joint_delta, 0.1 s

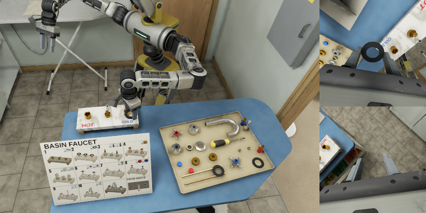R joints 139 65 -124 103 -78 70 20, 498 -319 296, 46 12 -88, 24 -97 0, 52. L joints 104 50 -93 91 -81 98 26, 478 263 219, -1 1 -100, -27 -96 0, 57. Torso joints 434. Base. Camera 922 748 1040, -52 -38 -76, -63 77 5

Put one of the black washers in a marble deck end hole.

R500501500501500499500500 L499418504467508491569490 B500500500
